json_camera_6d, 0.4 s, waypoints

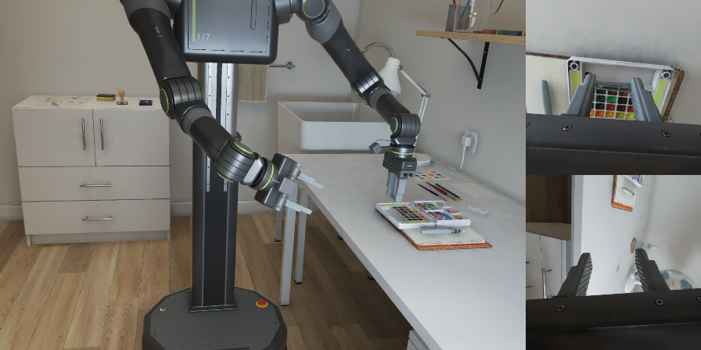R 107 50 1085, 79 37 49, 43 -90 -1, 51. L 382 60 1417, -7 95 30, -22 -31 93, 40. Camera 562, 5 -95 -31
{"right": {"position": [0.107, 0.050, 1.085], "rotation": [-0.442, -0.217, 0.870, 0.426, -0.905, -0.009], "gripper": 0.051}, "left": {"position": [0.382, 0.060, 1.417], "rotation": [-0.974, -0.002, -0.227, -0.216, -0.305, 0.927], "gripper": 0.040}}

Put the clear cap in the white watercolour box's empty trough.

{"right": {"position": [0.107, 0.050, 1.085], "rotation": [-0.442, -0.217, 0.870, 0.426, -0.905, -0.010], "gripper": 0.051}, "left": {"position": [0.391, 0.109, 1.447], "rotation": [-0.977, 0.014, -0.212, -0.206, -0.310, 0.928], "gripper": 0.035}}
